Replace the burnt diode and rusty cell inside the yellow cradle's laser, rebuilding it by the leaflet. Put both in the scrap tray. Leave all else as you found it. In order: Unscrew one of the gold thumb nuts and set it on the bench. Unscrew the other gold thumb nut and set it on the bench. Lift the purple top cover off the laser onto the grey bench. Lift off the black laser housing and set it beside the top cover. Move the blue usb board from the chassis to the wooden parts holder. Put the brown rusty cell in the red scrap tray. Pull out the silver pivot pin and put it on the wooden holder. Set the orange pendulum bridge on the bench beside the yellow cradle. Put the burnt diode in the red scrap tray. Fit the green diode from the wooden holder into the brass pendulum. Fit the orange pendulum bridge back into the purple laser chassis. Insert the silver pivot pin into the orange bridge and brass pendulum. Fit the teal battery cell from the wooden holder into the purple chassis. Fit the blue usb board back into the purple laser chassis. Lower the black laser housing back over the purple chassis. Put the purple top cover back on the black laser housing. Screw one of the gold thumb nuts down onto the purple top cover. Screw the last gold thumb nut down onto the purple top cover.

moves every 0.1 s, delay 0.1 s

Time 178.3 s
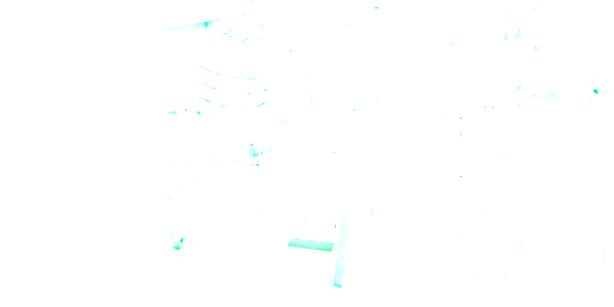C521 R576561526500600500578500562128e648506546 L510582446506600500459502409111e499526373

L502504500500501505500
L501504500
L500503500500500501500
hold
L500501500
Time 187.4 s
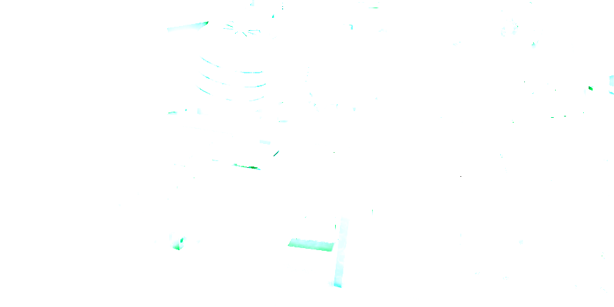C521 R576561525500600500578500562128e648506545 L510577446500600500459500409111e499524373

L500501498
L498501500
L499500502
L501500501
L501499500
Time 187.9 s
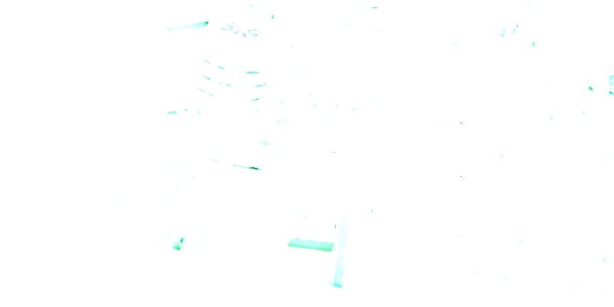C521 R576561526500600500578500562128e648506545 L510577446500600500459500409111e499524374

L499499498
L498501499
L499503500
L500505500
hold
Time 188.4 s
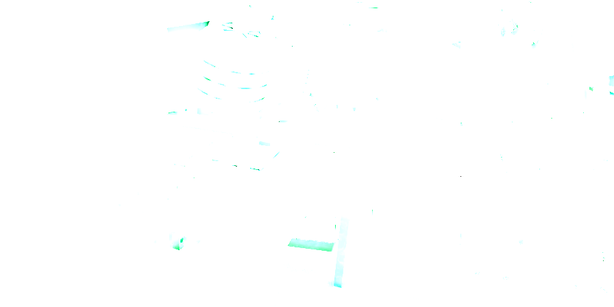C521 R576561526500600500578500562128e648506546 L510578446500600500459500409111e499525373

hold
L500500500
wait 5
L500500500500500500517
hold
hold
hold
hold
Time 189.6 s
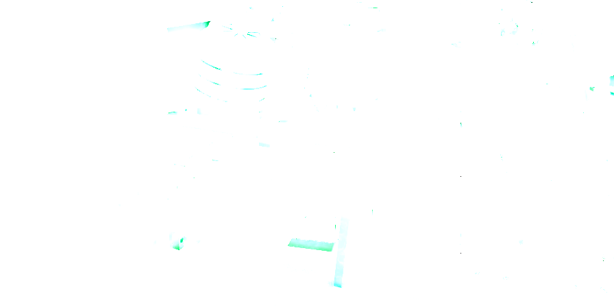C521 R576561526500600500578500562128e648506545 L510579446500600500459500409115e499525373

hold
L500498500
L500494500
L500487500
L500479500
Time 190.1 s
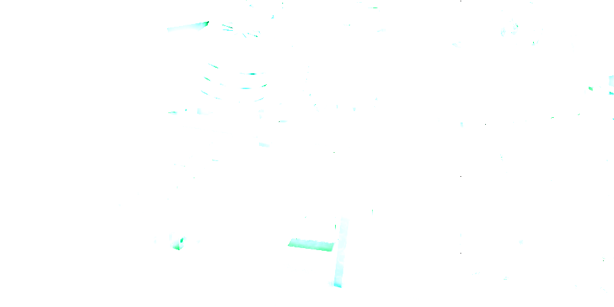C521 R576561526500600500578500562128e648506545 L510577446500600500459500409128e499524373

L499475500500497500460
L496474499500491500460
L492479497500481500460
L488487496500471500460
L484494494500462499460
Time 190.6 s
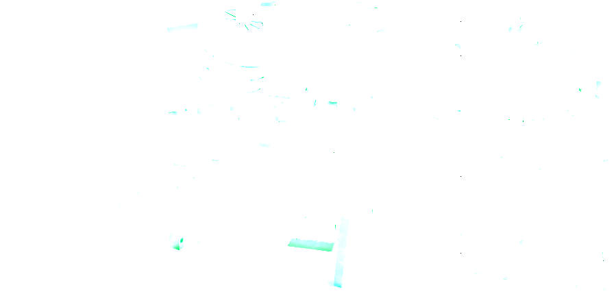C521 R576561526500600500578500562128e648506545 L508564445499600501480501402092e499521375

L482497493500456499460
L481499493499454500460e503498492
L480500493499453500460
L480500493500453501470
L481500493500453501500
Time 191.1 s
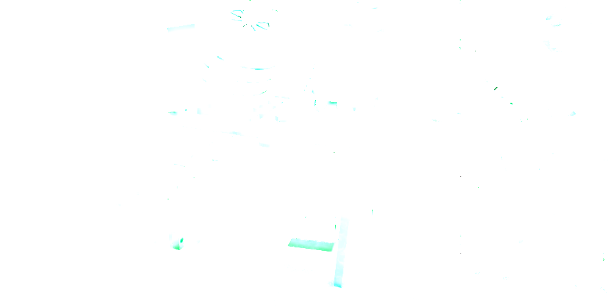C521 R576561526500600500578500562128e648506545 L497563442500600500561500421030e500521372

L481500493500453500500
L481500493500453500500
L482501494500454500500
L482503494500457500500
L485509494499465500500
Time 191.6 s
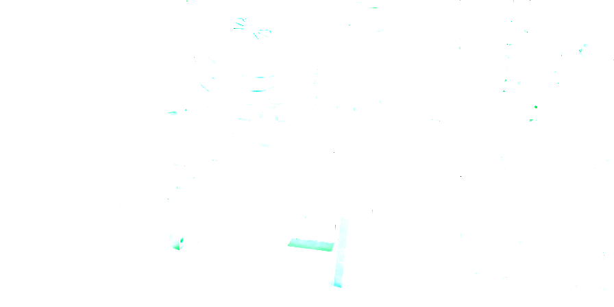C521 R576561526500600500578500562128e648506545 L487563438500600500600500498028e500523369

L490517496499475500500
L494525498500485500500
L497531499500493501500
L500534500e503505493
L500535500e503504493
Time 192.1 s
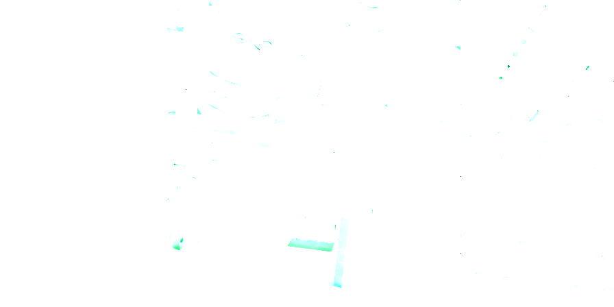C521 R576561526500600500578500562128e648506545 L483576436500600499595500532028e501526367

L500534500501501500500
L500531500
L501525500
L500518500
L500511500
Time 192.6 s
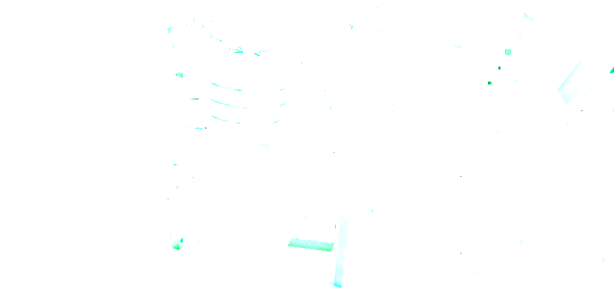C521 R576561526500600500578500562128e648506546 L483593436500600500595500531028e502529364

L500506500
L500503500
hold
hold
L500502500
L500505500
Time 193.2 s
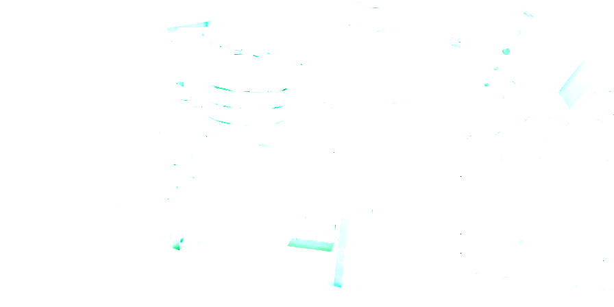C521 R576561526500600500578500562128e648506546 L483595436500600500595500531028e502530364

L500508500
L500510500
L500508500
L500505500500500500484
hold
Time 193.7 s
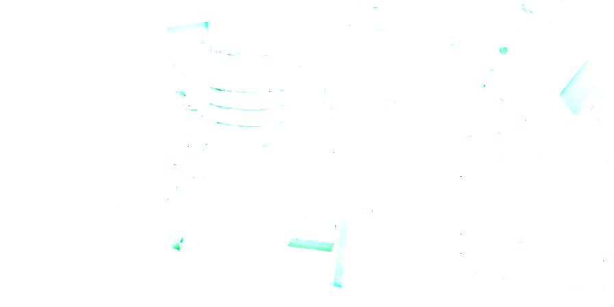C521 R576561526500600500578500562128e648506546 L483599437500600500595500531028e502530364

hold
hold
hold
hold
hold
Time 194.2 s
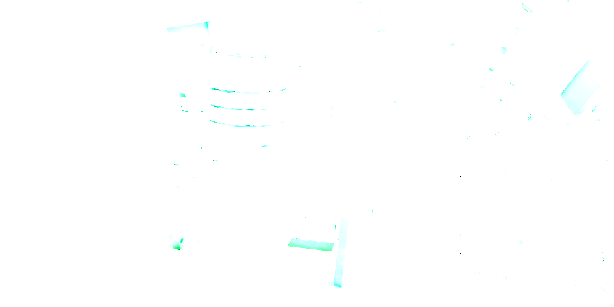C521 R576561526500600500578500562128e648506546 L483600437500600500595500531020e502530364

L500496500
L500490500500498500500
L502481500500493500500
L505472500500486500500
L509463500500474500500
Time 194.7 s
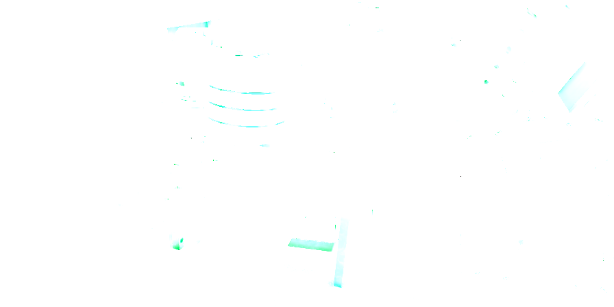C521 R576561526500600500578500562128e648506546 L483593437500600500592500539020e502530364

L513458500499464499500
L515458500499457499500
L516463500500453500500
L517473499500452500500e501491500
L517483499500451499500
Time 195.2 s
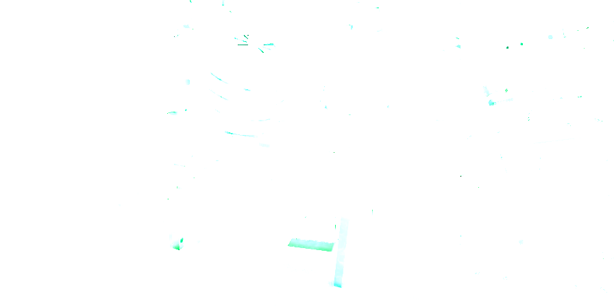C521 R576561526500600500578500562128e648506546 L491572436499600500540500592020e502527365

L517490500500451499500
L517495500500451499500
L516496500500451500500
L516496500500452500500
L515497500500456500500
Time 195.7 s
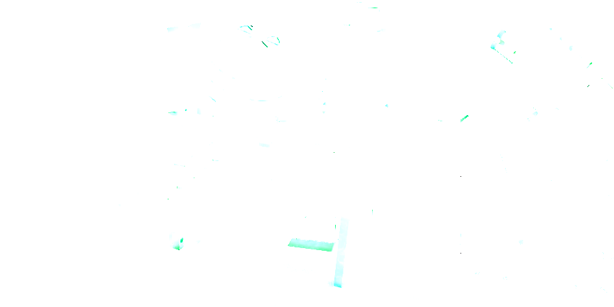C521 R576561526500600500578500562128e648506546 L500567436500600500450500587020e502525365

L513499500500462499500
L509503500500473499500
L505506500500484500500
L502508499501492500500
L501508499
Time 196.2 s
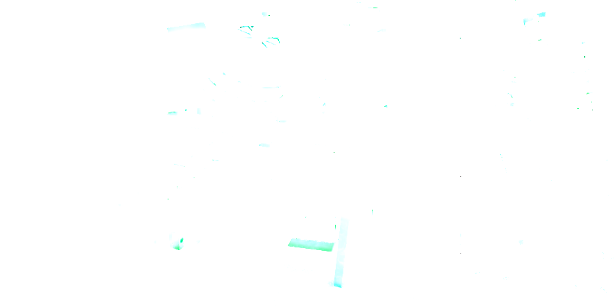C521 R576561526500600500578500563128e648506545 L506569436500600500413500549020e502525365

L500506500
L500504501
hold
hold
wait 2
L499501499
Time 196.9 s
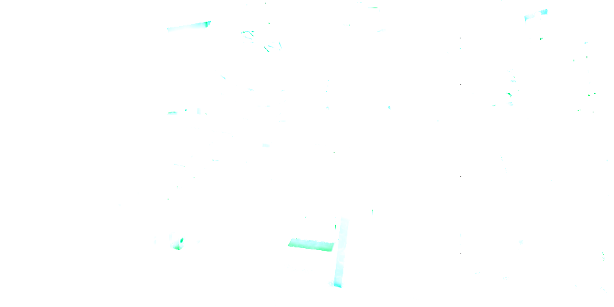C521 R576561526500600500578500562128e648506545 L506571436500600500413500549020e503526364

L499503499499500500500
L500505500
L500505500
L500505500
hold
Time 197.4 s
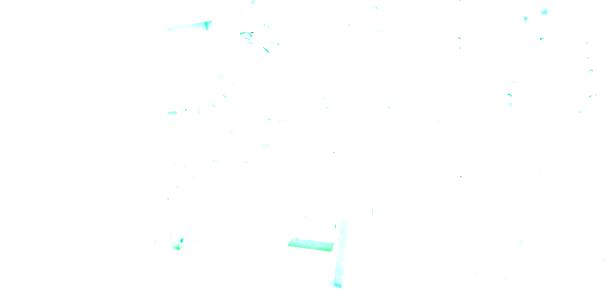C521 R576561526500600500578500562128e648506546 L506573436500600499413500549020e503526364

L500500500
hold
hold
hold
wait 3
L501501499
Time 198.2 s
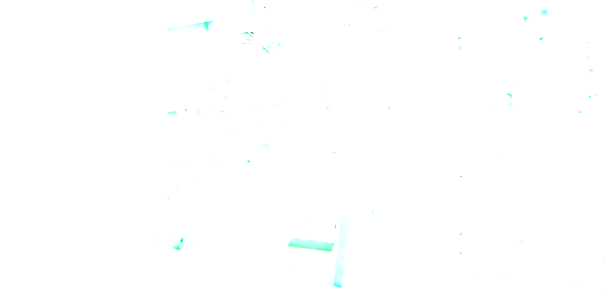C521 R576561526500600500578500562128e648506545 L506573436500600500413500549020e503526364

hold
L500501499500501500500
hold
L499500500
hold
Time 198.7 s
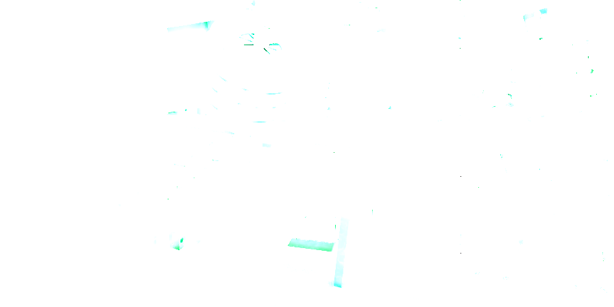C521 R576561526500600500578500562128e648506546 L506573436500600500413500549020e503526363

hold
L499500501
L500500501
hold
L501500500
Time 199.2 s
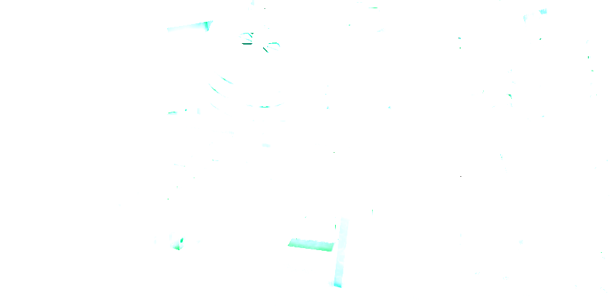C521 R576561526500600500578500563128e648506545 L506573436500600499413500549020e503526364

hold
L501501500
L500502500
hold
hold
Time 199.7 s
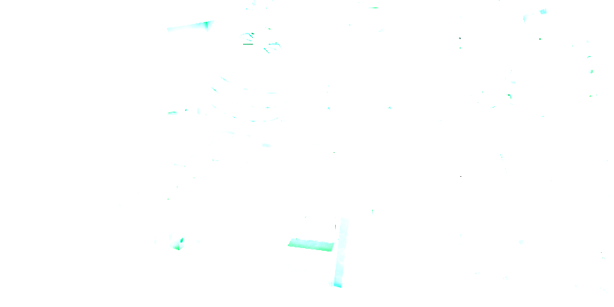C521 R576561526500600500578500562128e648506545 L506573436500600500413500549020e503526364

hold
L500502500500524500500
L500502500500549500500
L500501500500558500500
L500501500500559500500
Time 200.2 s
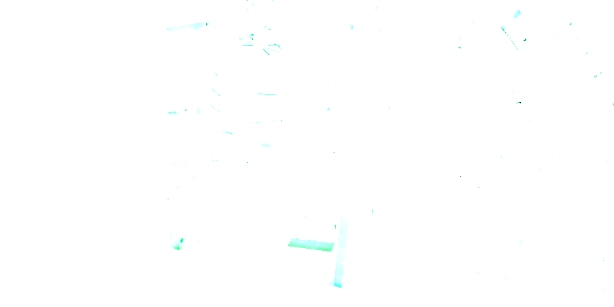C521 R576561526500600500578500562128e648506546 L506573436500600500445500584020e503527364

L500501499500559500500
L500501499500558500500
L500501499500558500500
L500501500499559500500e500498501
L500501500499559500500
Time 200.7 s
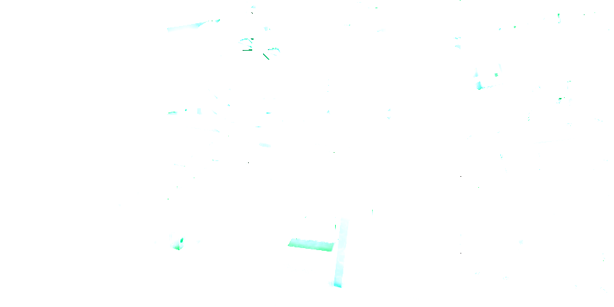C521 R576561526500600500578500562128e648506546 L506573436500600500552500586020e503527364

L499501499500558500500
L500501499500558500500
L500501500499558500500
L500501500499559500500
L500501499500559500500
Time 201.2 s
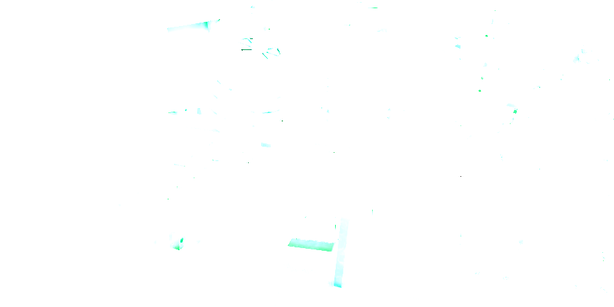C521 R576561526500600500578500562128e648506546 L506573436500600500600500491020e503527364

L500501499500558500500e502498498
L499501500500558500500
L499501500500559500500
L500501499500559501500
L499501500500558501500
